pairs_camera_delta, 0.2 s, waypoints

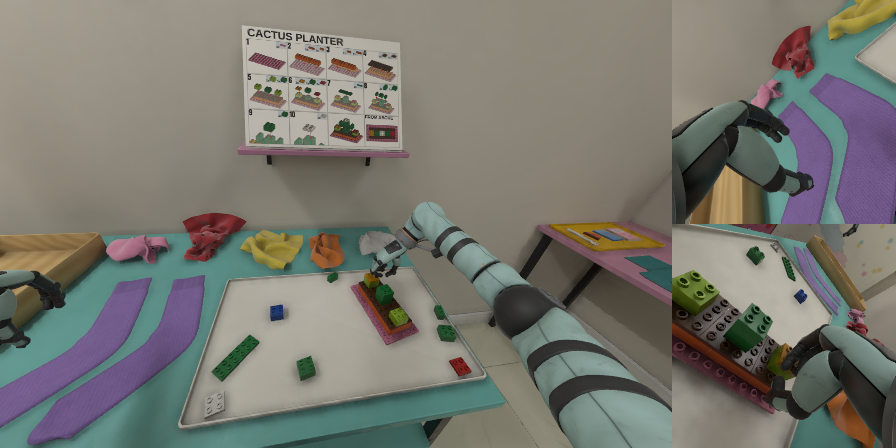R 133 151 640, -7 86 51, -97 7 -25, 3, tips 15 27 90, 16 48 89, 5 36 62. L -444 143 335, -6 86 51, 32 50 -80, 53, tips 13 -6 104, 18 -72 106, 3 -72 105. Base. Head -15 18. Camera 505, 6 -86 -51

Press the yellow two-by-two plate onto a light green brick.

R: position x=-1 y=+8 z=+4 rotation rx=-0.1 ry=+0.3 rz=-0.7 grip=+4 thumb thumb_x=+0 thumb_y=+0 thumb_z=+0 index index_x=-2 index_y=+9 index_z=+5 middle middle_x=+0 middle_y=+0 middle_z=+0 | L: position x=+0 y=+0 z=+1 rotation rx=-0.1 ry=+0.0 rz=+0.0 grip=+1 thumb thumb_x=+0 thumb_y=-1 thumb_z=+0 index index_x=+0 index_y=-1 index_z=+0 middle middle_x=+0 middle_y=+0 middle_z=+0 | base forward=+0 left=+0 turn_left=+0.0 | head pan=+0.0 tilt=+0.1
